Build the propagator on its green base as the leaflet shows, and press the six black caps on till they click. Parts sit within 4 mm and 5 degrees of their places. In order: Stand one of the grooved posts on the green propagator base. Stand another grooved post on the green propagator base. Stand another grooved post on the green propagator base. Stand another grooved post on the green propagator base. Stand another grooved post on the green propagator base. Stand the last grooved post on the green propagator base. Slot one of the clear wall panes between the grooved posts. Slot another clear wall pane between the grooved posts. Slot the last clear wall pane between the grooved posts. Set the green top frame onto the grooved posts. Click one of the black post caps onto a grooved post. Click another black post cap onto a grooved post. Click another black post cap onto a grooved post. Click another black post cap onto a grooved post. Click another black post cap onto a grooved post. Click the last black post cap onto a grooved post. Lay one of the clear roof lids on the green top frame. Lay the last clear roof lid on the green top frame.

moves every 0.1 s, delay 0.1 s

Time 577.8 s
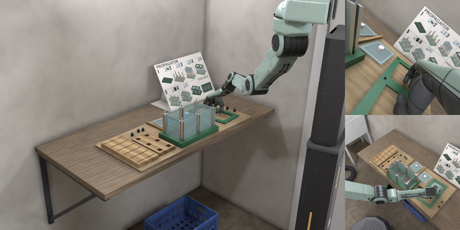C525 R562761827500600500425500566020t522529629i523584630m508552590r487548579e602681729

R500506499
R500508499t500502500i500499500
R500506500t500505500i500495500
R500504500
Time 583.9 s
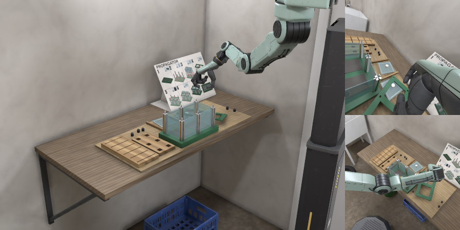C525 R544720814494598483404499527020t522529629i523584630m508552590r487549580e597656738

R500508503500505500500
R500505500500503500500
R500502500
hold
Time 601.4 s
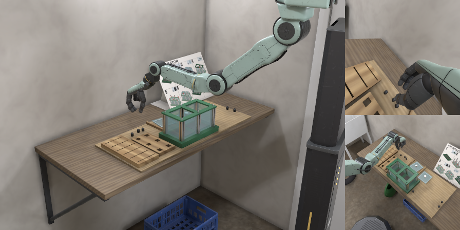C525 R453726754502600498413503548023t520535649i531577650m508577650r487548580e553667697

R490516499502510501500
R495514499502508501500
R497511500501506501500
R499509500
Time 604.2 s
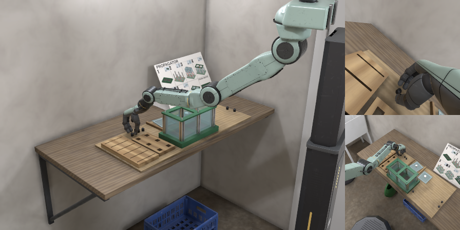C525 R448756753500600500423500564023t520535649i530577650m508577650r487548580e547681695

R500507500t500505500i500496500m500495500
R500504500t500505500m500495500
Rt500505500i500496500m500494500
R500500500t500504500i500496500m500494500
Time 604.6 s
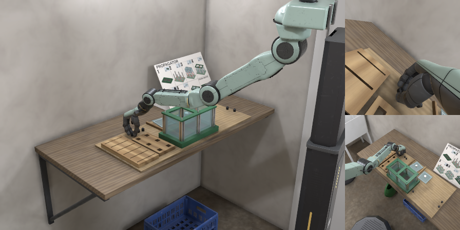C525 R448759753500600500423500564014t520540649i530573650m508572650r487548580e546679696

Rt500504500i500496500m500494500
Rt500499500i500496500m500499499
Ri500495500
Rt500505499i500500499m500497499r500500499
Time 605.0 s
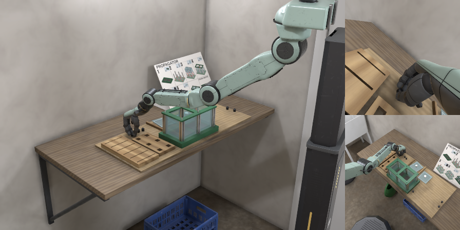C525 R448758753500600500423500564009t520540649i531569650m508569650r487548580e546679696

Rt501510497i499500499m500495498r500500497
Rt501510497r500500496
Rt500508498i499497500r500500496
Ri500496499m500495498r500500497
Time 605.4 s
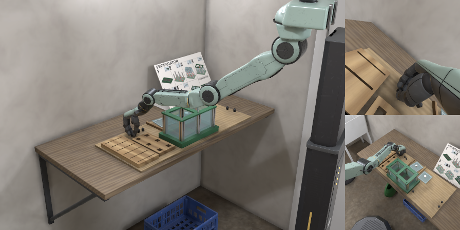C525 R448759753500600500423500564007t520543648i530571650m508568650r487548576e546679696

Rr500500497
R500495500r500500497
R500487500t500508497r500501497
R504478500500501500500r500501497
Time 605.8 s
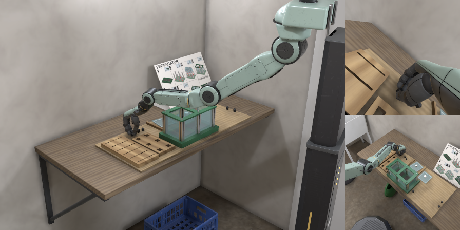C525 R448756753500600500423500564007t520543649i531569650m509568650r487549572e547681695

R509472499t500509497r500501497
R515471498500501500500m499494498r500501497
R521473498499501500500t500510498i499496499
R526475497499501500500r500502499
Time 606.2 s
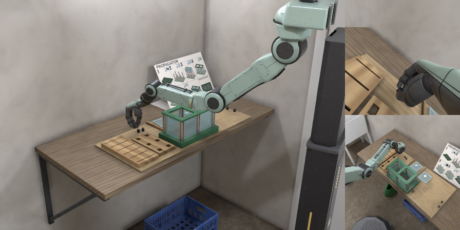C525 R454743752499600500425499566006t520543648i531570650m508567650r487550568e554689692

R529473497500502499500t500510497
R533471497500502499500
R536469497499502499500
R539467496
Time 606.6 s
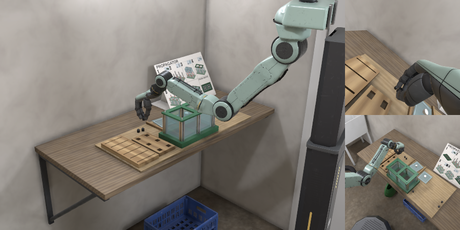C525 R468731751499600500427499568006t520543649i531570650m508567650r487552568e564697689

R539467496499502499500
R537469497
R532473497499501498500
R528478497499501498500
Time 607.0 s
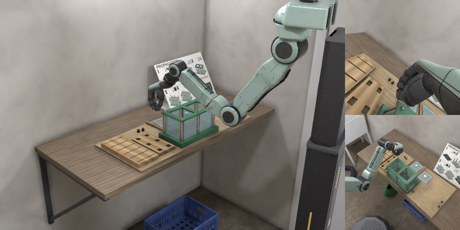C525 R484717749499600500428499570006t520543648i531570650m508567650r487552568e571702688

R523490497
R517502499500501499500
R510508500
R504508500
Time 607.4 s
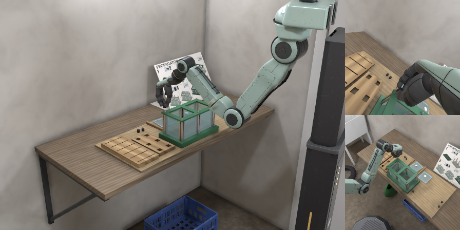C525 R492716748499600500429499571006t520543648i531570650m508567650r487552568e575704686

R500505500
Rt499509497m500494497r500500499
hold
hold
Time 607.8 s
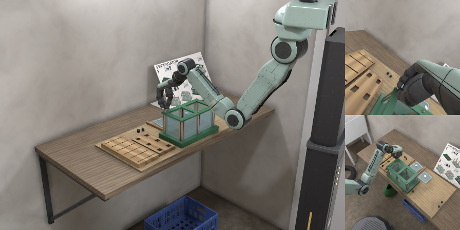C525 R492717748500600500429500571006t520543648i531569650m508567650r487552567e575705686

R500501501500501499500t499512497i499495498m499493497r500500501
R499503502t500519494i498492497m499490495
R499505501500500499500t501521493i498491497m499489495
R500507500m499488494
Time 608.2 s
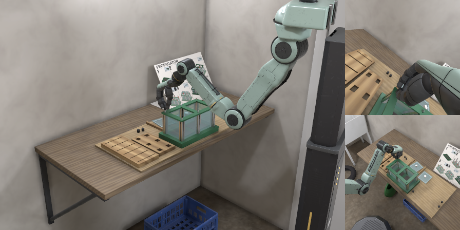C525 R492718749501600500430501571005t520544649i530569650m508567650r487552568e575704686

R500509500i499490496r500500499
R500510500
R500511500
R501512500
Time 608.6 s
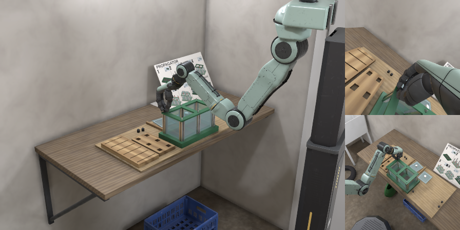C525 R492722749501600500430500571003t520544649i531568649m507565649r487552567e576705685

R501512500m500491496
R500512500
hold
Rt502521492i497491497
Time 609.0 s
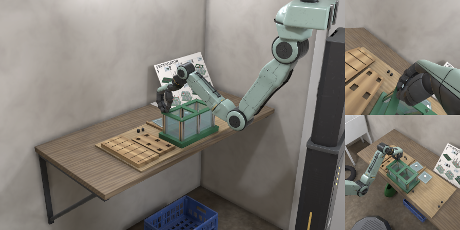C525 R492722749500600501430499571003t520544648i531568649m507564648r487552567e576706685

hold
hold
R500505500
R500500500
R500498500
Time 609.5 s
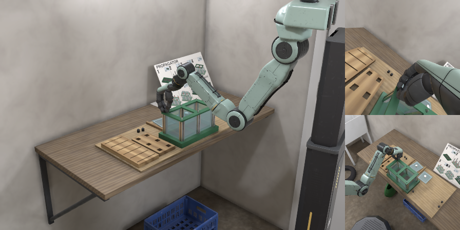C525 R492722749501600501430500571003t520545648i531569650m507565649r487552567e576705685

R500496500
hold
hold
hold
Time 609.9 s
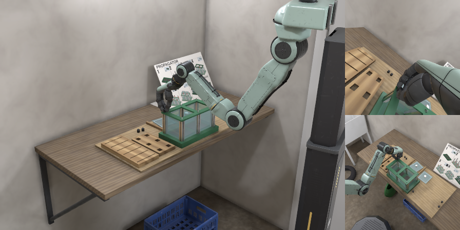C525 R492721749501600500430501571003t520545648i531570650m507565649r487552567e576705686

R500499500
Rt501515495i499492498m500493497
R500501500t500505498i500497499m500498499
R500503500t500499500i499500500m500500499
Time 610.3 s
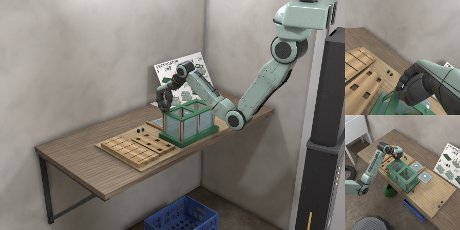C525 R492721749501600500430501571004t520544648i531570650m507565649r487552567e576705685

R500503499i499501500m500501500
hold
R501501500t500500499i500501500m500501500
Rt500498500i500503500m500503500
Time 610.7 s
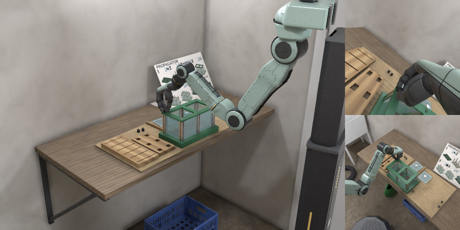C525 R492722749501600500430501571007t520542649i531571650m507566649r487552567e576705685

Rt500493500i500507499m500510500r500499504
Rt499493500i500509499m500513500r500497507
Ri500504500m501508500r500497508
Ri500500501m501502501r500499506
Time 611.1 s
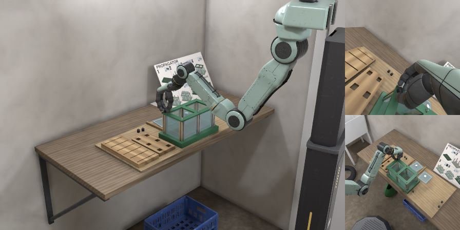C525 R492722749501600500430501571023t520536648i531579649m507577649r487549573e576705685

Ri500497501r500500505
R500497500i500498500
R500491500r500500502
R496484501
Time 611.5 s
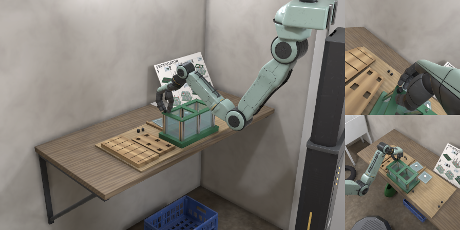C525 R492721749501600500430501571023t519535648i531577650m508578650r487549579e576705686

R491479503500499500500
R481486508
R468502514499498500500
R459516518
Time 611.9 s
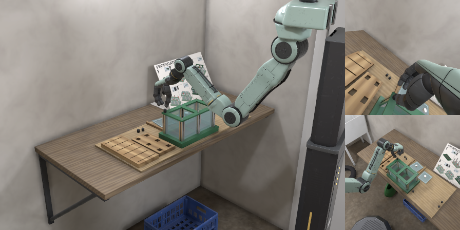C525 R486715751501600500429501570023t519535648i531577650m508578650r487549579e568699691

R456524519500498501500
R460528517501498501500
R465530514501498501500
R470531512501498502500
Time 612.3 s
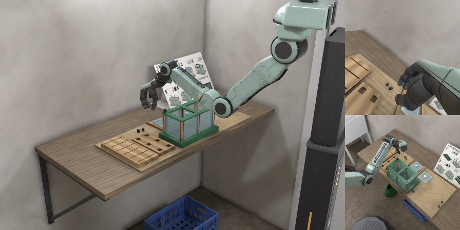C525 R468726759502600499426502568023t519535648i531577650m508578650r487549579e558691696

R474535511
R479538509501499502500
R486536506501498502500
R492531503
